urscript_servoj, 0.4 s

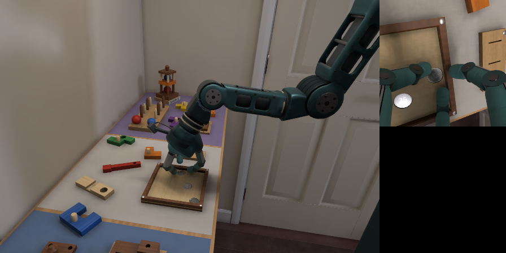R joints -60 13 85 10 -65 132, 330 366 31, 31 -11 -94, 16 -97 17, 31, tips 0 -26 153, 16 9 152, -23 13 152. Torso joints 811. Base. Camera -198 695 477, 74 -49 -45, -54 -84 4
servoj([-1.0398, 0.2279, 1.4755, 0.1725, -1.1399, 2.2985])
rq_move(201)
set_thumb([0.000, -0.026, 0.153])
set_index([0.016, 0.009, 0.152])
set_middle([-0.023, 0.013, 0.152])
set_torso([0.811])
set_base([0.000, 0.000, 0.0000])

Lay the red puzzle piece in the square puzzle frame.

servoj([-1.0399, 0.2281, 1.4901, 0.1713, -1.1544, 2.3014])
rq_move(199)
set_thumb([0.000, -0.024, 0.153])
set_index([0.021, 0.012, 0.152])
set_middle([-0.021, 0.012, 0.152])
set_base([0.000, 0.000, -0.0006])
